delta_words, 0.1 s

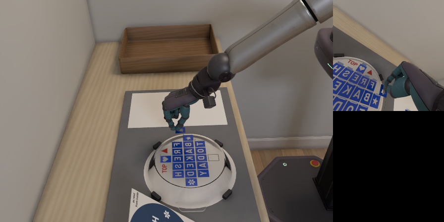R -4 647 716, -7 100 1, -99 -7 11, 0, tips 15 40 124, 17 51 125, 7 44 65, -10 41 58, -21 40 53. Base. Camera 750, -3 63 77, 100 4 0

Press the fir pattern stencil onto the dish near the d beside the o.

R right 49 up 1 near 46 tipaway 0t501506498i501494498m500501499r500501499l500501499 B500500500
